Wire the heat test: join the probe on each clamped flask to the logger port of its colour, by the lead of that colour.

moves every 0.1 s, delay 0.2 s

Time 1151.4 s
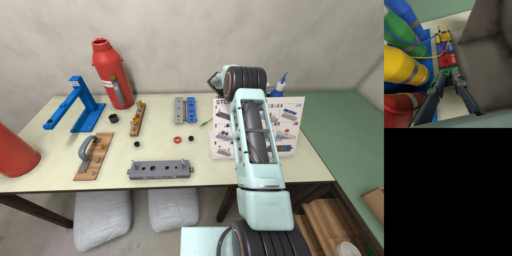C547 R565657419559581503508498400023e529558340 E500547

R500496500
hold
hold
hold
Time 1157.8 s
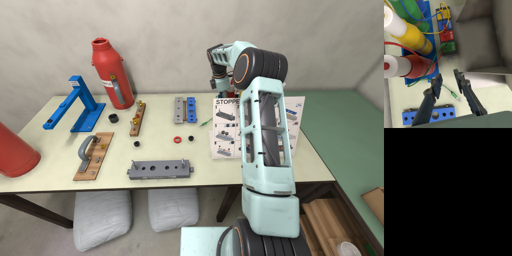C547 R538638420520598502516499401037e535547335 E500547

R476532499494496528500
R485530499496498518500
R491523498498499510500
R496514499
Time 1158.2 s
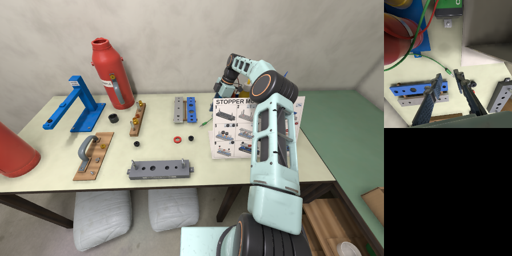C547 R525650420469595491525499403037e550566340 E500547

R499506500
R500503500
hold
hold
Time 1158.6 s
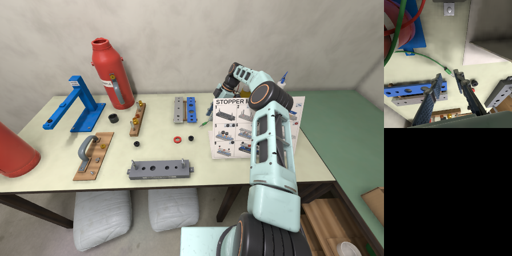C547 R523657420461591489526500403037e552573342 E500547

R497505500
R494511499
R491517498
R490520498
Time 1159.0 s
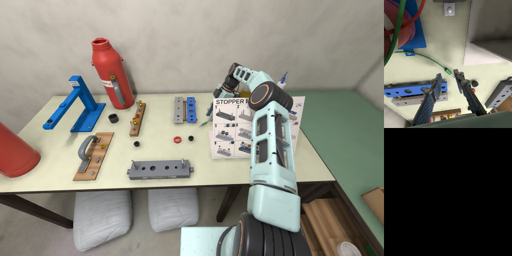C547 R522658420461591489526500403037e552573342 E500547

R492519498
R496515499
R499509500
R499505500
